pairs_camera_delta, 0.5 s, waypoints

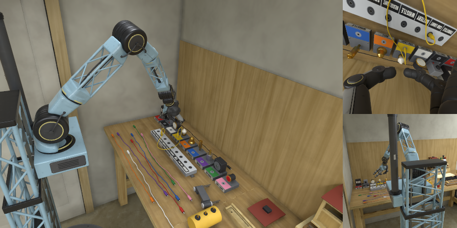R 33 53 1558, 24 67 71, -72 -37 59, 15, tips 0 -20 158, 30 125 157, 0 18 160, -30 125 157. Base. Camera 973, 5 -88 -47

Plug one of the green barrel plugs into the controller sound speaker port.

position x=-11 y=+74 z=-86 rotation rx=-25.7 ry=-17.4 rz=-13.0 thumb thumb_x=+0 thumb_y=+0 thumb_z=+0 index index_x=+0 index_y=+0 index_z=+0 middle middle_x=+0 middle_y=+1 middle_z=-1 ring ring_x=+0 ring_y=+0 ring_z=+0
